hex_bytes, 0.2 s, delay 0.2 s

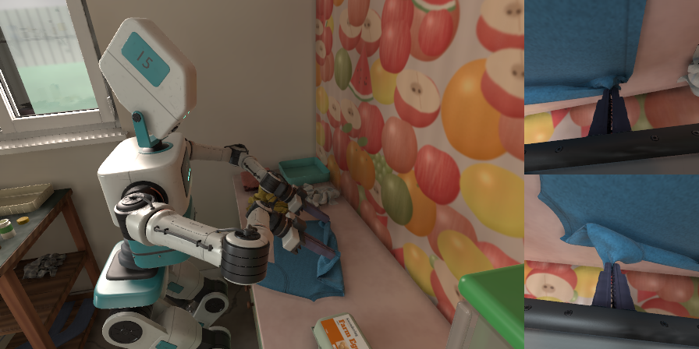R 159 628 739, 79 61 0, -1 1 100, 3. L 189 660 975, 77 64 0, 0 0 100, 3. Base. Camera 701, -3 43 90, 100 8 0

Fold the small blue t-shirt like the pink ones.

8067FD86E8017D1804FC57F18138188017F680EFCB800800800
